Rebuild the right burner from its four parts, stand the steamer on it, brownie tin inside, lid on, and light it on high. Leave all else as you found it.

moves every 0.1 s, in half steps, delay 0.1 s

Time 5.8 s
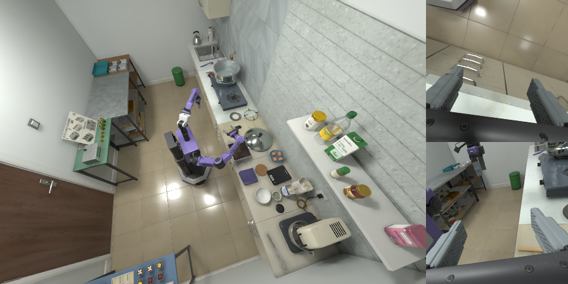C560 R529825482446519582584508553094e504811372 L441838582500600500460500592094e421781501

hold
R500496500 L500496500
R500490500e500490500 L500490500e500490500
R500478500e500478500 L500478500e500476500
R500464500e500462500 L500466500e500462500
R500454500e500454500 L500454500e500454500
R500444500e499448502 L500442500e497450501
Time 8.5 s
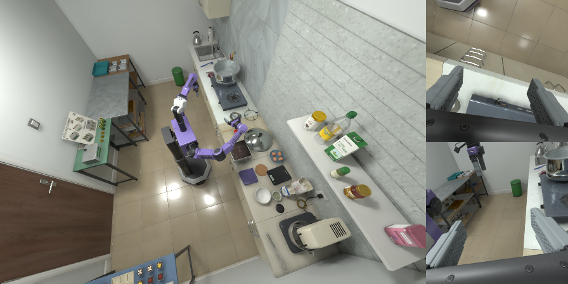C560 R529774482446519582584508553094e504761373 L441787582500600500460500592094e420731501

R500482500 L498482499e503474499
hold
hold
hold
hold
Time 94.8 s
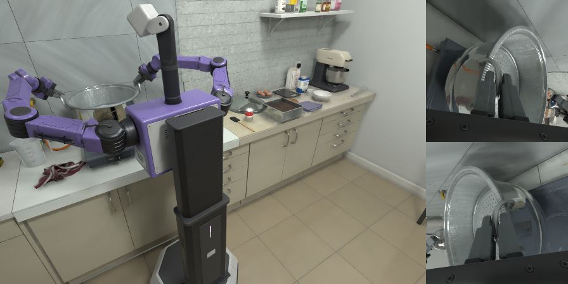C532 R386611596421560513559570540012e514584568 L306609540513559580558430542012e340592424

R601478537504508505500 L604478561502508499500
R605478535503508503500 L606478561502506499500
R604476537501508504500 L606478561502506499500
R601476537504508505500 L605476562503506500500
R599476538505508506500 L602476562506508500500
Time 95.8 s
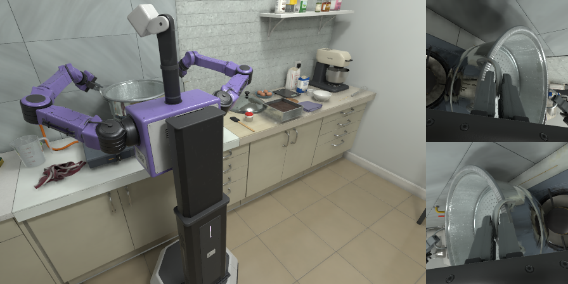C532 R431611617422560520563570534011e546594561 L346609570522559577562430536012e345586445

R598478536505510503500 L604478561504508499500
R597478535503510503500 L602478559504508499500
R589478532503508503500 L594478553
R576476526504508505500 L585478545504506499500
R562478520 L573476535
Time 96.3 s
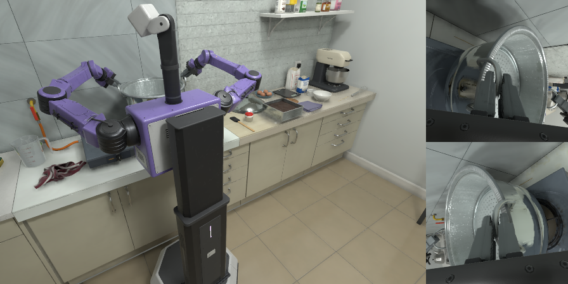C532 R454611627423559524564570531011e555599555 L366609584526559576564430533012e351585459

R550478512 L562476525504504499500
R541478507 L554478516
R532478504 L549480510
R527484503 L544484504
R520492499 L537492502
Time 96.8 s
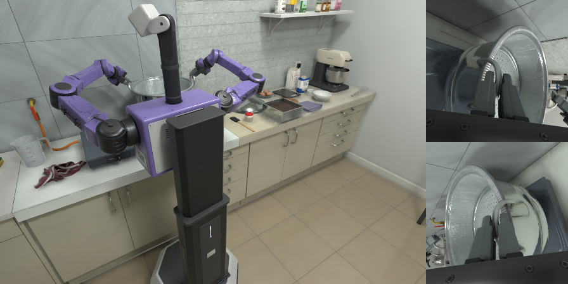C532 R465611632424559525564570530011e558601553 L376609591527559576564430532012e355584465

R512502495 L527502498
R502504490 L519506494
R498504489 L513506491
R495500486 L511502491
R497496487 L512498492
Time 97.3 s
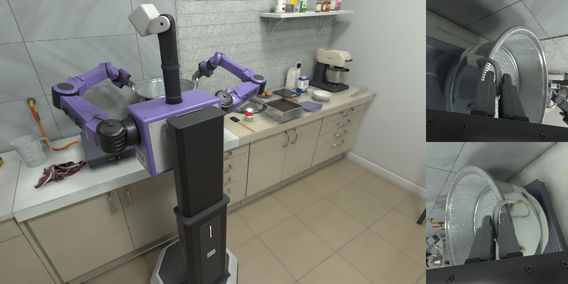C532 R468616634423559526564571530011e559603552 L379614592527559576564430532012e355586465

R497492487 L512494492
R495490488 L512492492
R495492488 L512492492
R492494491 L509494495
R492498494 L509498498
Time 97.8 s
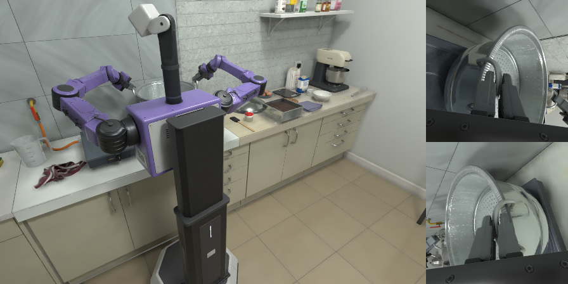C532 R468619634423559526564571530011e559603552 L379617592527559576564430532012e355587466

R492498494 L507498499
R493498495504502502500
R495498494
hold
hold
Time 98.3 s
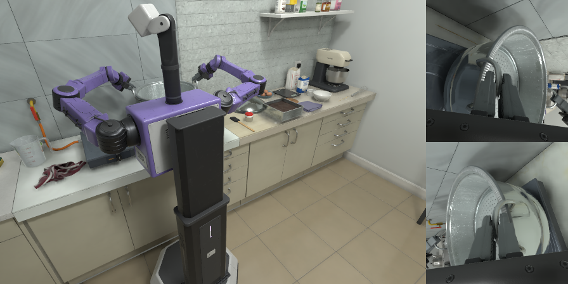C532 R467620634423559526564571529011e559603553 L379618592527559576564429532012e355588466

R495498491504500502519 L510496496504500502518
hold
L503498497503500500500
L500500500
R504498502 L499498498
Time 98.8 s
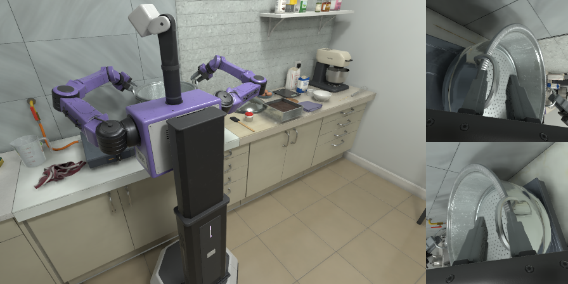C532 R467619632423558527564571531030e559604552 L380617591527558577564429530030e355588466

R520484496 L493484480
R539464484 L483470456500500503500
R540442473505498496500 L469470434498498507500
R521432466508496491500 L458486428493496514500
R473438463515492481500 L446522433486494523500
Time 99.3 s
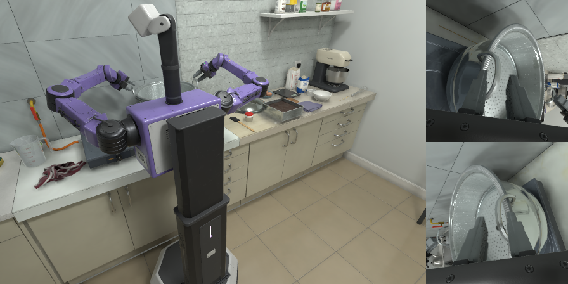C532 R473613630423558528564570532030e562605550 L376613584525559577565431531030e351584457

R429456461520488474500 L437554443482492531500e497464460
R401490459523486472500 L437578452479490537500e505466475
R392520459523486472500 L439586455480490538500
R395542456523486472500 L448588458479488540500
R402546458522486473500 L452590460479488540500
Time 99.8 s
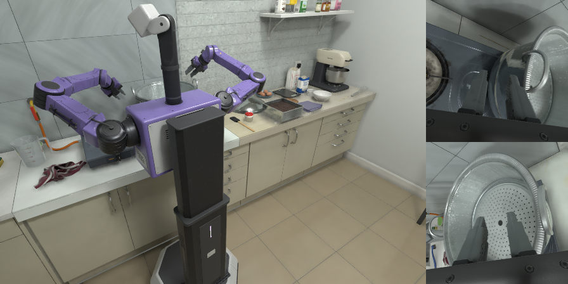C532 R456609621433568531572550548030e554597556 L363627572504572569577454543030e351577451

R434532470517490483500 L453592461479488540500
R468516488 L454588466481490536500
R493504498 L469560477487494525500
R503500500
hold
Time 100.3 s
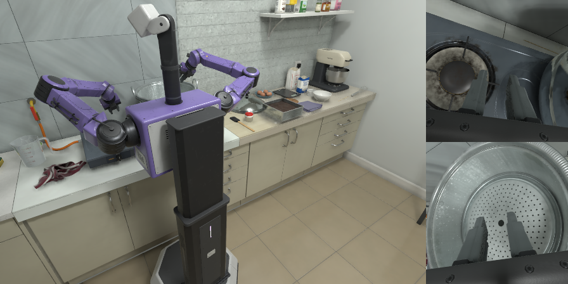C532 R444614617439571534574537556030e550594558 L354645564480578559582481553030e354574454

hold
hold
hold
hold
hold
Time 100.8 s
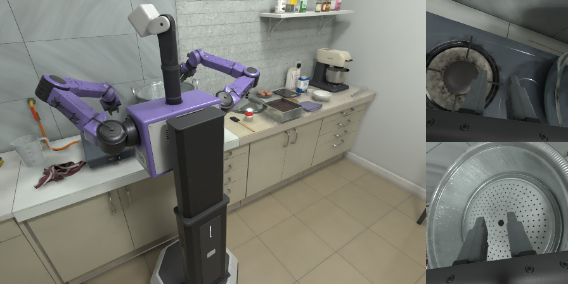C532 R445614616438571534574538556030e550595558 L354645564479578558582482554030e354574454

hold
L501500502
hold
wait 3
B498500503
B495500509
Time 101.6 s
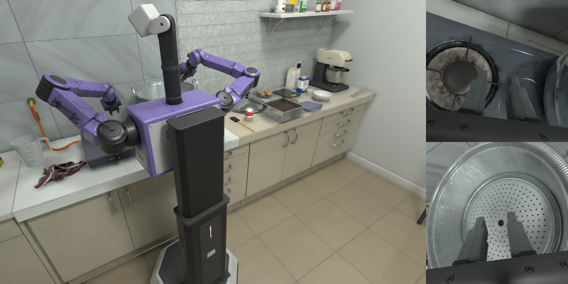C532 R445614616438571534574538556030e550595558 L354645565479578558582482554030e354574454

L500498497 B491500516
B487500523
R499496496 L499498496500498500500 B483500530
L499498496 B480499537
R497498497 B476499543
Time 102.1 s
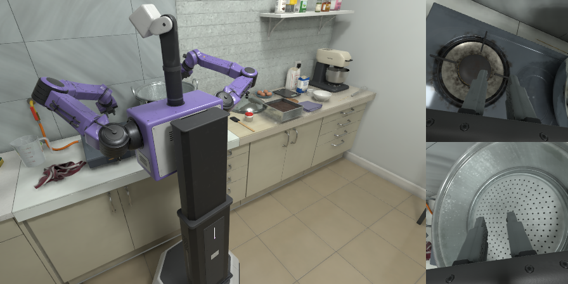C532 R436614609436571529570538561030e544595559 L350645551475579556578482560030e359574438

B473499548
B469499552
B466498559
L500498497 B463498564
R500498497 B461497568
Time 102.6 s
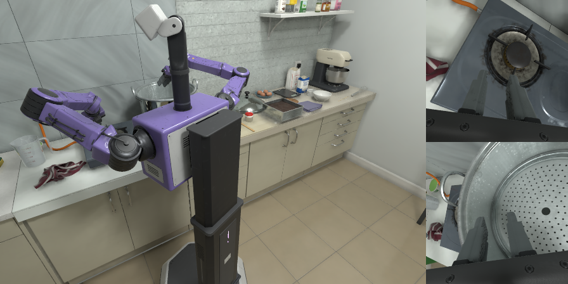C532 R417614588432571516557538573030e532594560 L343645515464579550565482574030e374574404

B459497572
B457497576
L502498499 B454497578
B452496582
B451496585
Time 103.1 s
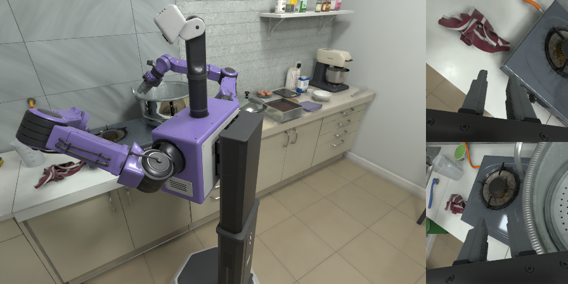C532 R397614553430571498536538585030e515594556 L345645462452579539543482588030e406574363

R502498499 B451496586
B450496586
L501500502 B449495589
B448495589
B448495588
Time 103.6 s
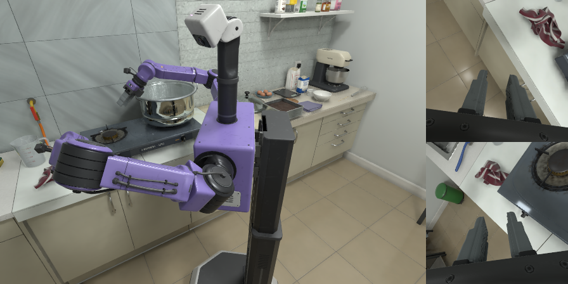C532 R386614506434571476507538592030e497594546 L366645403442579522513482597030e455574328

B449496586
B450496586
B451496585
B452496584
B453496581
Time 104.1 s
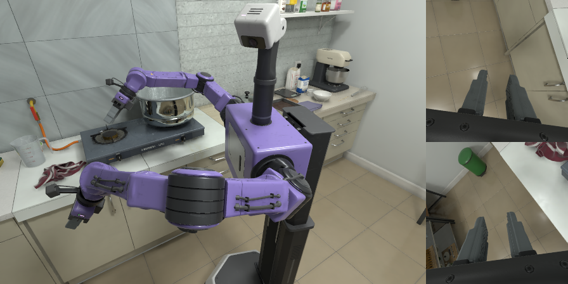C532 R391614459445571457478538590030e485594532 L404645355438579503482482597030e511574312

B455496577
B457496574
B459497569
L497500503 B462497564
B465497560
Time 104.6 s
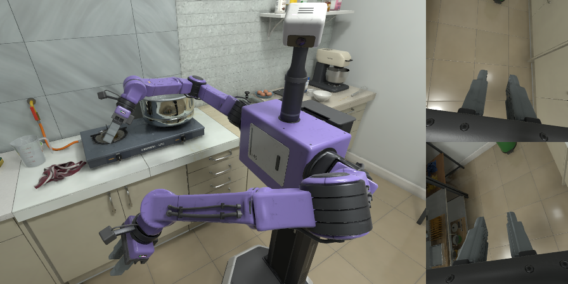C532 R408614421459571443454538581030e478594517 L448645325440579487457482588030e561574312

B468497556
R498500501 B470498549
B474498543
L497500503 B477498537
B481498532
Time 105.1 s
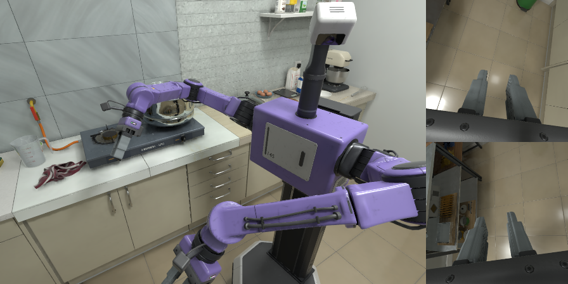C532 R425614398470571436440538570030e475594506 L482645311443578475441482578030e595574319

R498502501 B485499525
B489499519
L497502500 B492499513
L497502503 B496499508
R498500501 B497499502
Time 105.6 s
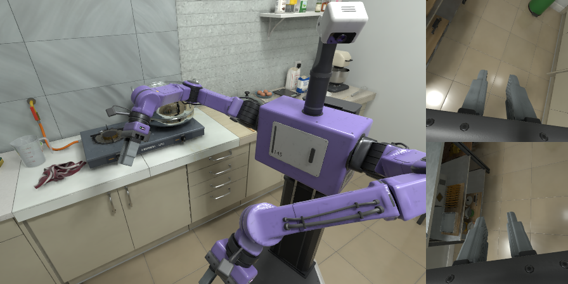C532 R432614391475571434435538566030e475594503 L496645308445579471435482574030e605574324

B492499498
B484499493
L504496502 B476499485
B468500476
R504496507500502500500 L502494506 B460501468
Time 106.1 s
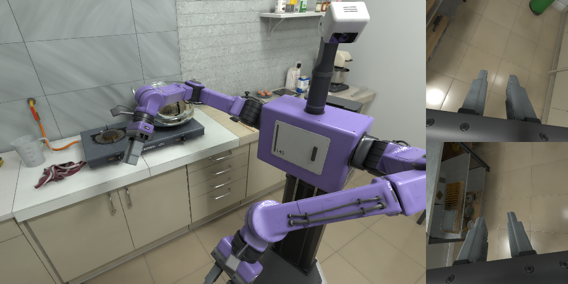C532 R437614397475571435435538566030e483594511 L500646314445579472435482574030e610574330

B453501463
B446502461
R503498503 L501498502 B441503457
L504498502500502500500 B436504455
B432504455
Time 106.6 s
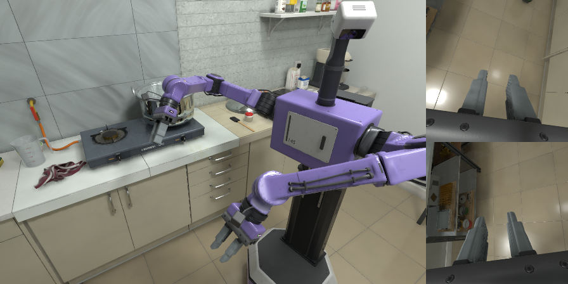C532 R452614434467572438444538574030e513594544 L506645344442579478444482581030e617574348

B428504456
B426505455
B425505455
B425505457
B425504460
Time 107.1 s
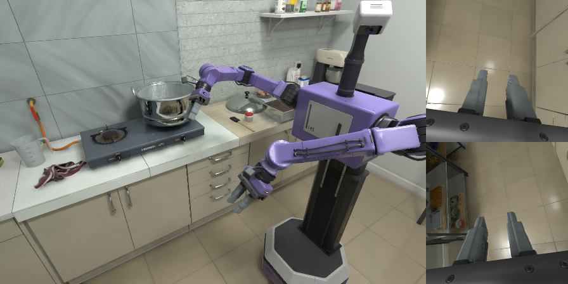C532 R481614482458571444456538581030e559595581 L520645385440579488458482589030e631574371

B427504461
B430504463
B433504465
B437503468
B443503471
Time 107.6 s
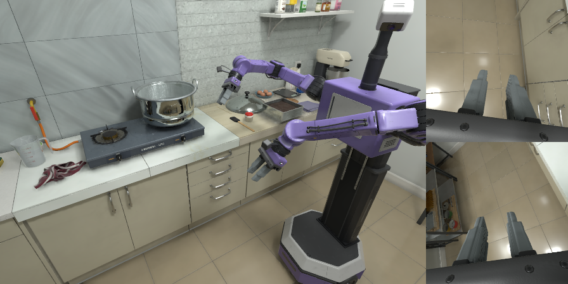C532 R516614522450571451468538587030e605595608 L540645420438579496472482594030e647574391

B449503474
L497502497 B456502478
L497502497 B463502483
R496502495 L499502496 B470502487
B478501491
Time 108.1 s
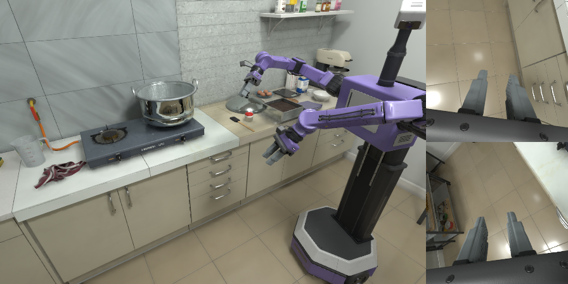C532 R542614545446571456476538590030e636595622 L556645442438579502481482596030e659574401

L497502497 B487501497
R496502495
B499501495
B500501487
B500501477
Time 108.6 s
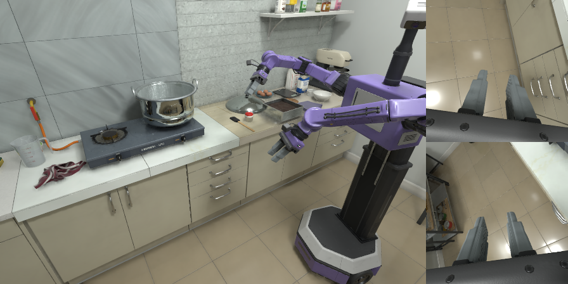C532 R546614548445572457478538590030e641594623 L559645444439579503482482597030e661574403

R504498507 L502496506 B500501469
B500501461
L500500503 B500501454
R500500500 B501501448
B501501442
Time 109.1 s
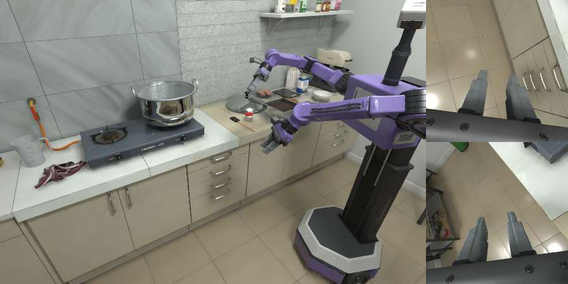C532 R553614569440571464490538592030e658594632 L553645465439579511495482598030e646574411

L500498503 B500501436
R503498503 B500501431
L503498503 B500501427
B501501422
R500500500 B501501418
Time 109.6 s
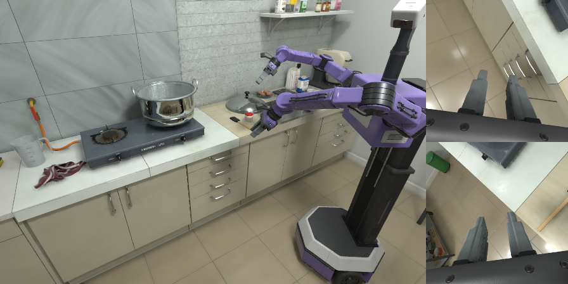C532 R573614606433571479512538592030e691595642 L547645505444579525518482597030e624574431

L500500500 B501501416
B501501414
B501501413
B501502412
B501502412
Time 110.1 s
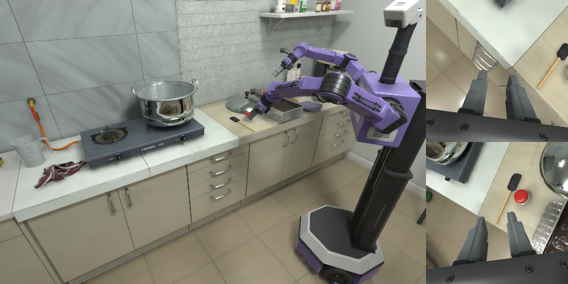C532 R609614644430571501539538584030e734595642 L554645555454579541547482587030e605574461

B501502414
B501502416
B501502419
B502502422
B502502426
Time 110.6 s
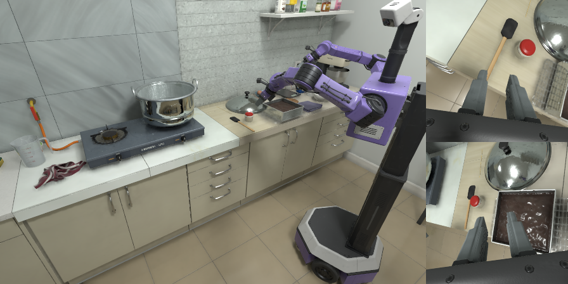C532 R655614668433571521563538568030e772595629 L576645600469579553571482569030e596574495

B502502431
B501502437
B502502443
B502502450
R496500498 B502502457
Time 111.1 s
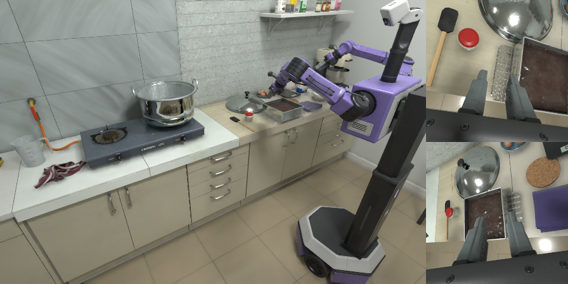C532 R693614677440571536576538552030e797595613 L600645629481579559584482551030e596574520

L496500498 B501502464
B501502472
B501502480
B501502488
R497500500 L497500497
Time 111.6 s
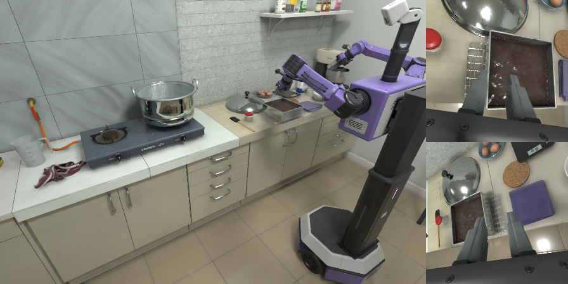C532 R711614678444571542582538544030e807595605 L614645640488579560589482541030e598574531

hold
hold
R499498498 L500500500
hold
hold
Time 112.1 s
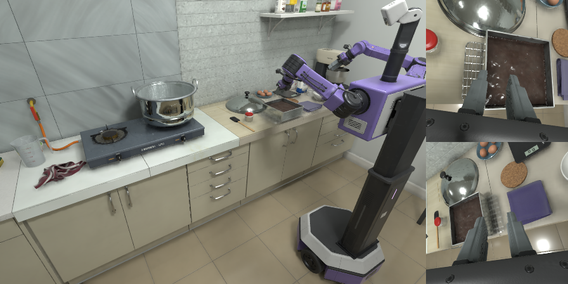C532 R711614678445571543582538543030e807594605 L614645640488579560589482541030e597574531

hold
hold
R469526501503498495500 L490528525494492508500 B500500500
R436550503505498488500 L481558548489484518500
R412572505505496485500 L474582568486480523500
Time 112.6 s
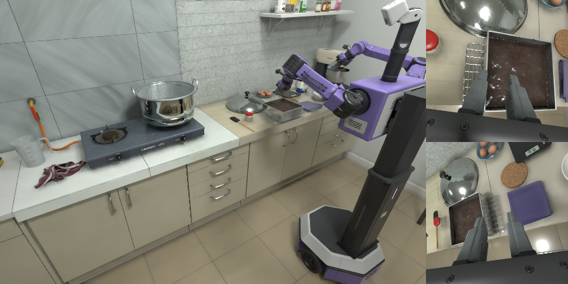C532 R705619678447573544583533545030e803593607 L612651645480580556588489547030e601576537

R409576511505496485500 L471580568486480523500
R410574507507496483500 L481554546490486516500
R411570501507496483500 L493522519
R411570498507496483500
R409570500508496485500
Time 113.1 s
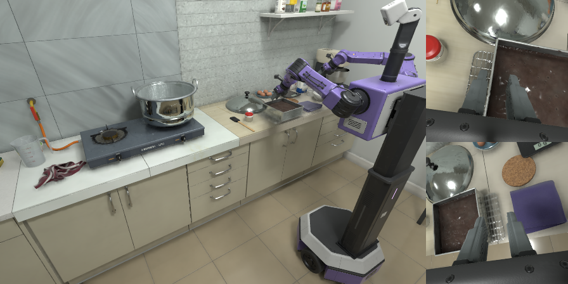C532 R686634680455577545585522548030e786588617 L609660653469581550584500554030e611583550

R409572502508496485500
R410574507508496485500
R412572505507496483500
R410572504507496483500
R409570502507496483500
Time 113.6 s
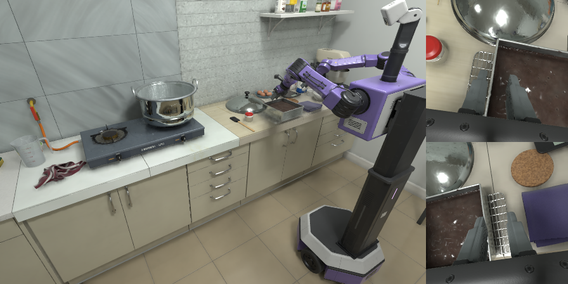C532 R666651681464580547585508552030e762590623 L609660653468581550584500554030e611583550

R415566503508496485500 L499500498
R442544503
R473522502505498496500
hold
hold
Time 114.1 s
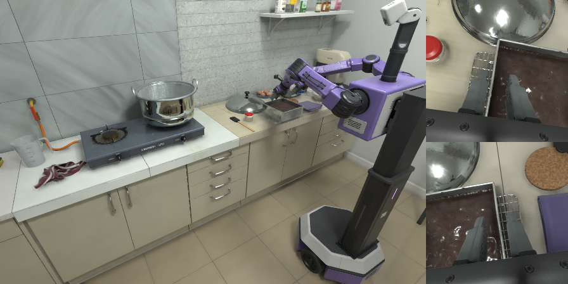C532 R654660682469581550584500554030e746594623 L609660653469581550584500554030e611583550

R502498499
hold
hold
L499500498
R500498500 L499500498
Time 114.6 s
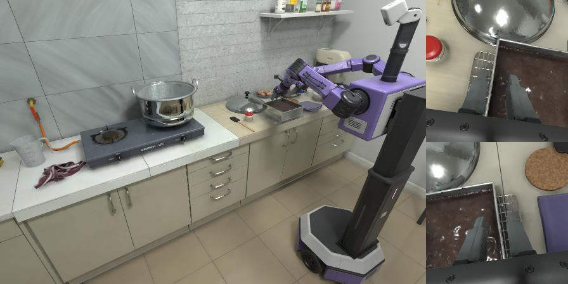C532 R654660682468581550584500554030e747594623 L609660653469581550584500554030e611583550

hold
hold
hold
R499524498 L497524500
R497548497 L496548498
R497566497499502498500 L496564498
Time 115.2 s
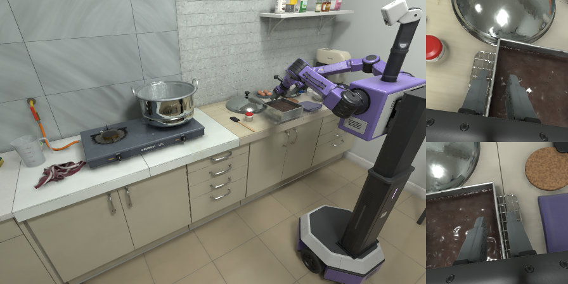C532 R654663681468581550584500554030e746595624 L608664652469581550584500554030e610585550

R496564498 L496562501
R497556497 L497554500
R499546498 L499544498
R500538497 L502538499
R502534499 L502534499
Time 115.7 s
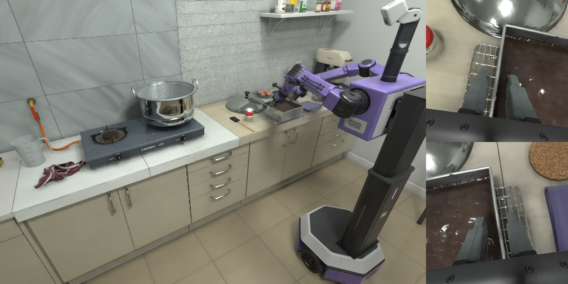C532 R653676681469581550585500553030e743601624 L608676652468581550584500554030e611591553

R500524500 L500524500
hold
hold
hold
hold
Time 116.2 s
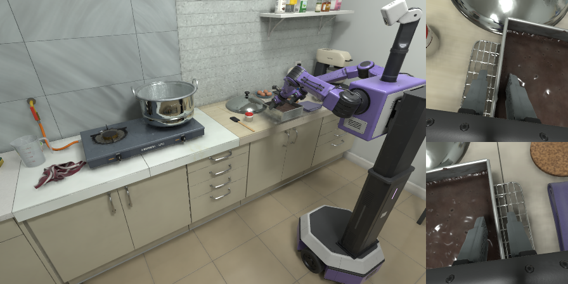C532 R653679681469581550585500553030e742603624 L608679652469581550584500554030e611593553

hold
L502500499
R502500499 L502498499
hold
hold
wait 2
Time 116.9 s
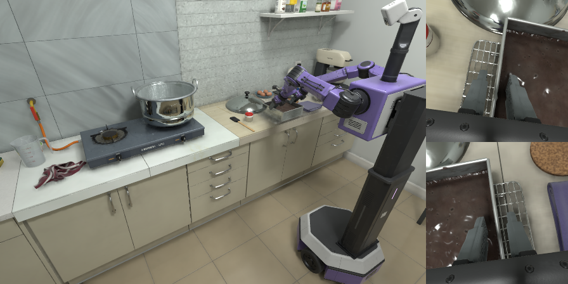C532 R653679681469581550585500553030e742603624 L608679652468581550584500554030e611593553

R500500500500500500470 L500500500500500500470
hold
hold
L500500500
R500498500500500500500
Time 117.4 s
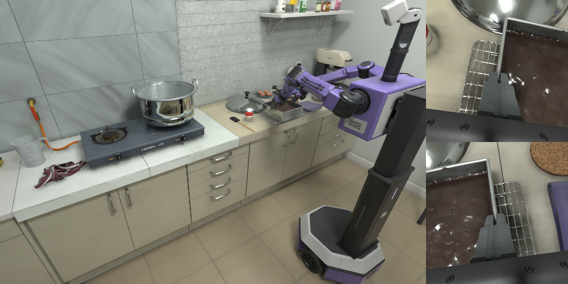C532 R653679681469581549585501553003e743603624 L608679652469581550584499554003e611593553

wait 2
R500476500 L500478500
R502452499 L502452499
R503420495 L503422495
R511400485 L509402486
R517386474 L514386477498502501500
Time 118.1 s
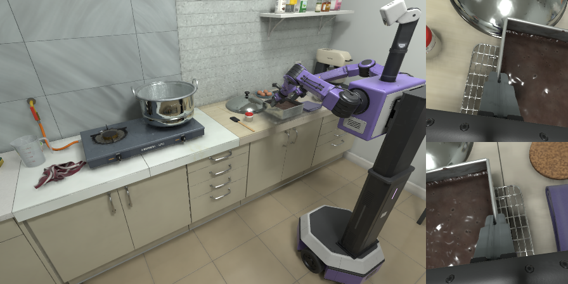C532 R654671681469581549585501553003e746597624 L608671652469581550584499554003e610586550

R522376467502502499500 L519376473e498424462
R524372466 L521372469498502501500e502422456
R525372465502502499500 L522372467e503426455
R525372465 L524372466500502500500e505434454
R527370464503502500500 L522370467
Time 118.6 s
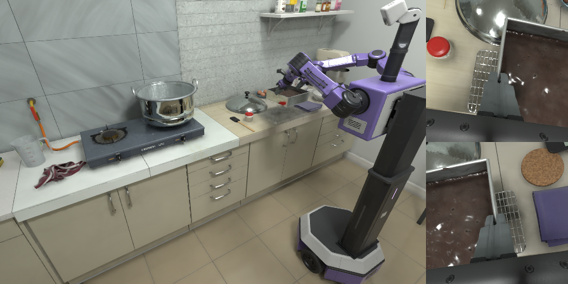C532 R658644674470581549586500552003e755582621 L612644646470581550585499552003e609570541

R527370464503502500500 L522370467500502503500
R527370464 L522370467500502503500
R525372465500502500500 L522370467498502501500
R525372465500502500500 L522372467
R525372465 L521372466498502501500
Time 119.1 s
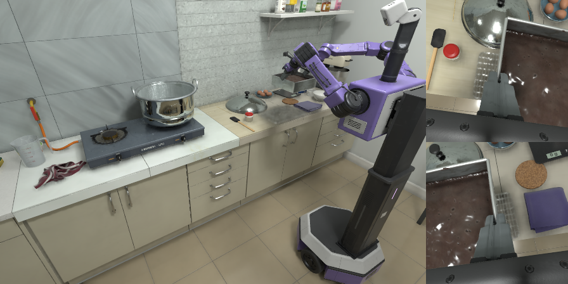C532 R664616666470581550587501550003e761570615 L617615640471581551586499550003e611559530

R524378466502502499500 L521378469
R517414474 L513414478501502502500
R509456486 L506456489
hold
hold
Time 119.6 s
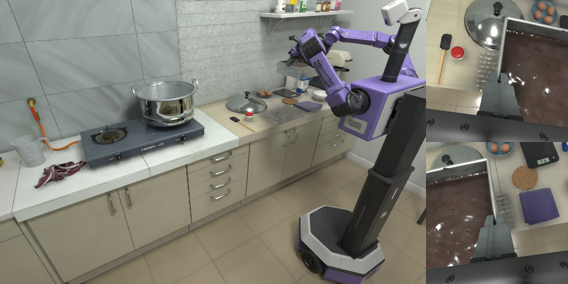C532 R668596661471581551587501549003e763564610 L621596634472581551587499549003e613554526

hold
hold
L502494493500500503500 B500500505
B500500513
R500496497502500499500 B500500524
